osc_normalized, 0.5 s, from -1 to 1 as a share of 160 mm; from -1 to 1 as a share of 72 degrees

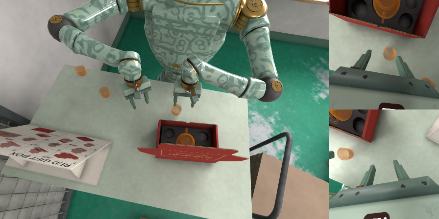R 445 -117 129, 21 15 -97, 66 -75 2, 51. L 392 73 116, 19 3 -98, 15 -99 0, 70. Base. Camera 754 41 771, -43 -7 -90, -22 97 4

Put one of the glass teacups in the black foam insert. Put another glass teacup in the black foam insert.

[-0.294, -0.763, -0.019, 0.000, 0.014, 0.232, -0.11, -0.038, -0.151, -0.084, 0.000, 0.003, -0.001, -0.27, 0.000, 0.000, 0.000]
